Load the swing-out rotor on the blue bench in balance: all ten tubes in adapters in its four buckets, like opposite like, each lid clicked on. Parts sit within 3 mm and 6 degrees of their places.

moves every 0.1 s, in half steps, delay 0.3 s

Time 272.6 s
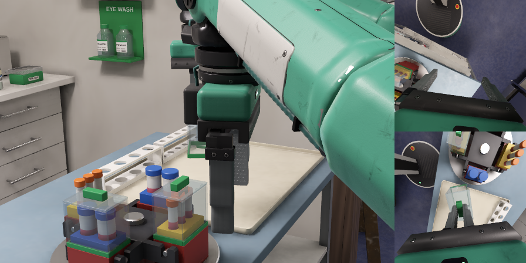C516 R496560504500600500400500506013e548505580 L508556382500600500481500402110e541526299

R405500455499526502500e440496424
R405500455499526502500
R405500455500526502500
R407500455500526502500
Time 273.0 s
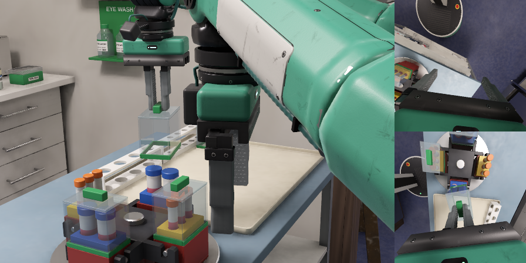C516 R476558494501600500403501524013e535503565 L509556382500600500481500402110e541526299

R412502458500524502500
R431508469500520502500
R454514480500514502500
R478514493
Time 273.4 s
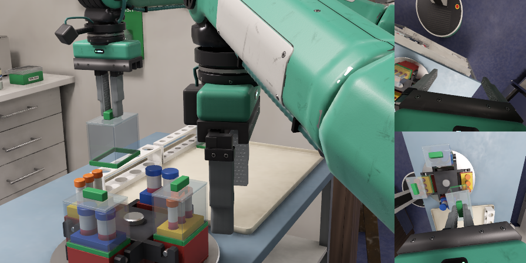C516 R456558484501600500409501542013e524505547 L508556382500600500481500402110e541526298

R492506500
R500500502
hold
hold
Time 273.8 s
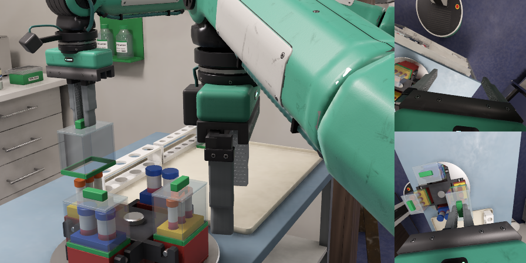C516 R449561481500600500412500547013e521507541 L509556382500600500481500402110e541526299

hold
R502498501
hold
hold
hold
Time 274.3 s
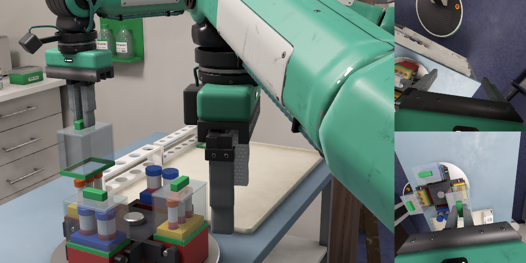C516 R449561481500600500412500547013e521507540 L509556382500600500481500402110e541526298

hold
hold
R505498503
hold
R503496503
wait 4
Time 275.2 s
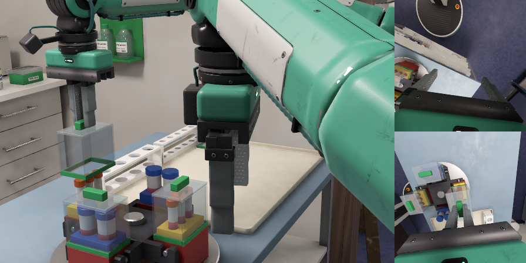C516 R449561481500600500412500547013e521507541 L509556382500600500481500402110e541526298

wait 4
R502504501
R503510503498500500500
R503516503498498500500
R503516503
hold
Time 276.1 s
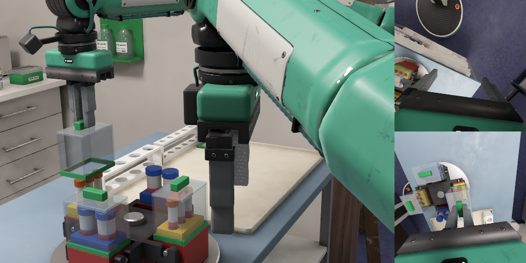C516 R449562481500600500412500547013e521508541 L509556382500600500481500402110e541526298

hold
hold
R502498501
hold
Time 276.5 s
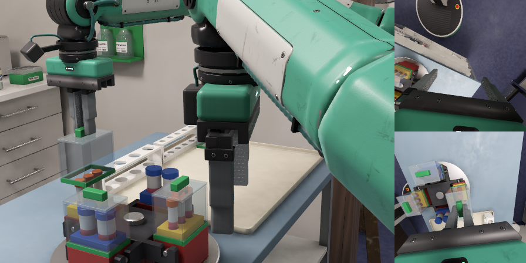C516 R449564481500600500411500546013e520509542 L509556382500600500481500402110e541526298

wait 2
R502518501
R502538501
R502548501
R502544501
R502536501
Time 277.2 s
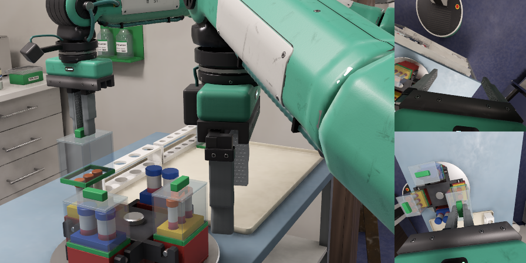C516 R449567481500600500411500546013e520511542 L509556382500600500481500402110e541526298

R502524501
R505512503
hold
R502496501
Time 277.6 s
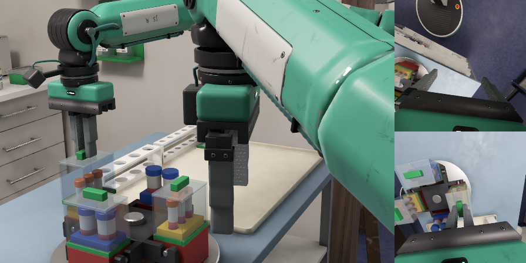C516 R449576481500600500411500546013e519515542 L508556382500600500481500402110e541526298

hold
R502498501
R502510501
R505520503e497508497
